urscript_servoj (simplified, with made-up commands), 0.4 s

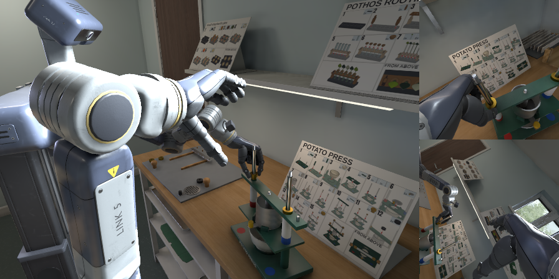R joints 81 70 -5 102 118 -102 -34, 321 -360 539, 67 23 -71, 36 73 58, 96, tips 15 -12 123, 21 106 124, 4 106 125, -13 107 122, -28 104 102. L joints 15 57 -60 98 29 -85 68, 530 -34 243, 3 -36 -93, -100 -5 -1, 10, tips 15 -29 124, 16 -65 125, 7 -45 63, -10 -43 56, -22 -42 51. Torso joints 710. Base. Camera 192 -739 675, 25 90 -37, 96 -28 -6
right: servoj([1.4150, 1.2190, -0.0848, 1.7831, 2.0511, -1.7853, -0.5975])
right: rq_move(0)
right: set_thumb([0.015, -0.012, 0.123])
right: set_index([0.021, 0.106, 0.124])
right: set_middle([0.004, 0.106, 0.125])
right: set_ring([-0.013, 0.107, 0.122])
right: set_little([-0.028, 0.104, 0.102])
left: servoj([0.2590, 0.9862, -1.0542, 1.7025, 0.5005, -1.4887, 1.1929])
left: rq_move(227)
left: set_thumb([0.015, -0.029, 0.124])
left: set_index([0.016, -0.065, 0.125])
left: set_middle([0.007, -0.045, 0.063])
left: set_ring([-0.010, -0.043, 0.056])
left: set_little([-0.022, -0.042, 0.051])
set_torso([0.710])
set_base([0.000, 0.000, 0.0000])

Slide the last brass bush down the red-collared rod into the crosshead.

right: servoj([1.4152, 1.2164, -0.0849, 1.7848, 2.0507, -1.7857, -0.5987])
left: servoj([0.2689, 0.9867, -1.0718, 1.7022, 0.5023, -1.4765, 1.2012])
left: rq_move(255)
left: set_thumb([0.016, -0.043, 0.120])
left: set_index([0.018, -0.051, 0.121])
left: set_ring([-0.010, -0.044, 0.056])
set_base([0.000, 0.000, 0.0001])
